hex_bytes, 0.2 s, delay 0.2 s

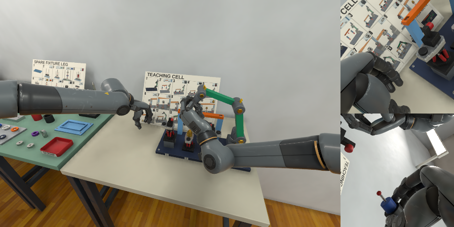R 90 292 513, 25 -24 94, -88 -45 12, 21, tips 17 28 123, 25 65 125, 6 66 125, -13 42 57. L -121 419 560, 1 100 0, -55 0 -84, 35, tips 17 -21 124, 26 -73 125, 6 -72 125, -13 -40 66. Base. Head 17 33. Camera 552, 0 55 84, 100 0 0

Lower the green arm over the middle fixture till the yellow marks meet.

84B7EA7F07DD7FD775EE8800800800800800800800800800800800800800800800800800800A33800800800800800800800800800800800800800800800800800
